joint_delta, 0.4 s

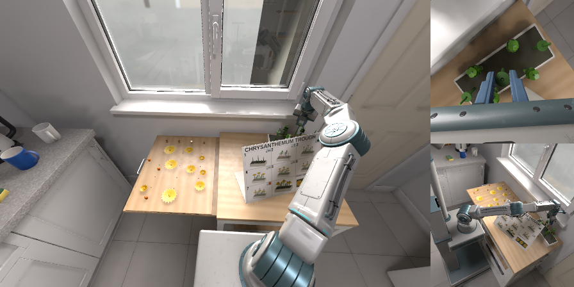R joints 40 64 46 49 -50 65 30, 744 -313 203, 24 -18 -95, -56 -83 1, 23. Torso joints 536. Base. Head 3 46. Camera 4 154 769, 70 3 -72, 5 -100 0

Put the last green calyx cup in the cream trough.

R501505495510498486505477 B500500500
